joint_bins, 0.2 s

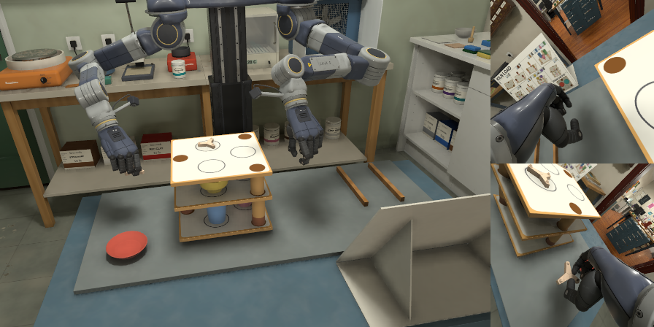R joints 94 69 -96 101 86 -55 -31, 423 -353 129, 0 -1 -100, 84 55 0, 2, tips 18 34 106, 18 57 108, 6 45 65, -10 42 58, -22 41 53. L joints 30 71 -87 99 35 -86 75, 531 90 173, 0 0 -100, -99 -16 0, 15, tips 17 -26 106, 17 -68 108, 6 -44 74, -10 -40 66, -22 -39 59. Torso joints 644. Base. Camera 1367 -183 649, -87 14 -48, 17 98 -3

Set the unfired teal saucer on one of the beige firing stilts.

108 141 135 145 104 128 193 1 128 128 128 128 128 128 128 128 128 128 128 128 128 128 128 148 123 122 118 126 147 115 40 128 128 128 128 128 128 128 128 128 128 128 128 128 128 128 130 128 128 128
